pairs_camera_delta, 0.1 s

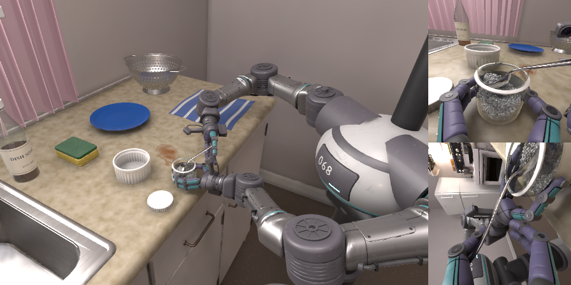R -2 35 693, 9 81 -58, -16 58 80, 25, tips 0 -19 96, 8 18 97, -8 18 97. L -73 74 705, -87 -17 47, 49 -48 73, 51, tips 0 32 95, 8 -30 96, -8 -30 96. Camera 485, 4 -83 -56

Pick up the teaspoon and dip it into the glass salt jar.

R: position x=-1 y=-2 z=+0 rotation rx=-0.4 ry=+0.6 rz=-2.3 grip=+5 thumb thumb_x=+0 thumb_y=-3 thumb_z=+0 index index_x=+0 index_y=+3 index_z=+0 middle middle_x=+0 middle_y=+3 middle_z=+0 | L: position x=+0 y=+0 z=+0 grip=-15 thumb thumb_x=+0 thumb_y=-39 thumb_z=-15 index index_x=+0 index_y=+33 index_z=-9 middle middle_x=+0 middle_y=+33 middle_z=-9
